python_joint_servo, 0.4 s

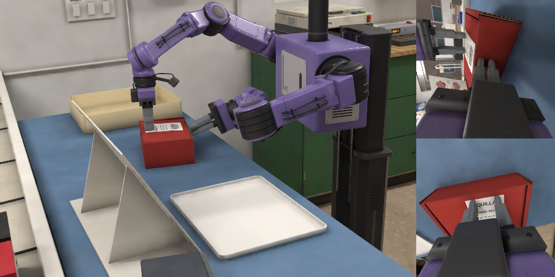R joints 122 2 46 63 -14 -88 70, 588 -35 973, 0 0 -100, -7 -100 0, 36. L joints 80 16 78 126 -125 -132 61, 450 -31 943, 94 -6 -34, -34 2 -94, 9. Torso joints 698. Base. Camera 749 1532 1481, -20 -92 -34, -97 23 -5
right.servo_j([2.133, 0.031, 0.802, 1.102, -0.249, -1.539, 1.228])
right.gripper.move(0.036)
left.servo_j([1.399, 0.286, 1.361, 2.200, -2.190, -2.306, 1.059])
left.gripper.move(0.009)
torso.move(0.698)
base.move(0.000, 0.000, 0.000)

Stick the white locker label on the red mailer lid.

right.servo_j([2.228, 0.079, 0.790, 1.323, -0.282, -1.430, 1.271])
left.servo_j([1.407, 0.289, 1.354, 2.192, -2.200, -2.282, 1.050])
